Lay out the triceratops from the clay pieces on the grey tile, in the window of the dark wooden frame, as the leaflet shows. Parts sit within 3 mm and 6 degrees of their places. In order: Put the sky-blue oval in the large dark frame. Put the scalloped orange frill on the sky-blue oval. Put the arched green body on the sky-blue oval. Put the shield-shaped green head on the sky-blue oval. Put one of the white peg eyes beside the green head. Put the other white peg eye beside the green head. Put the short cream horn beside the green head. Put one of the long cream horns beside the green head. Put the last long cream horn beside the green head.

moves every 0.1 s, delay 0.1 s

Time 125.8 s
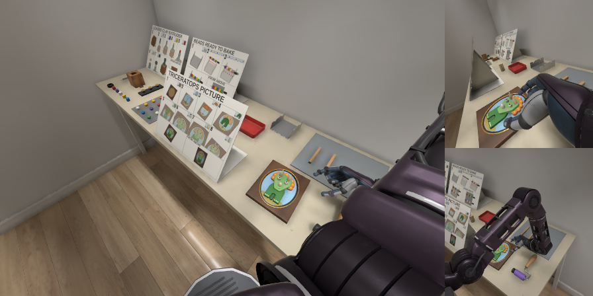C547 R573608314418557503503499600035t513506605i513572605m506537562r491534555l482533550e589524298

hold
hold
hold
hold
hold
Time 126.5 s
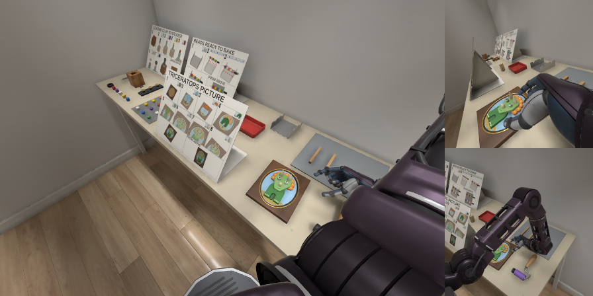C547 R573608314418557503503499600035t513506605i513572605m506537562r491534555l482533550e589524298

done
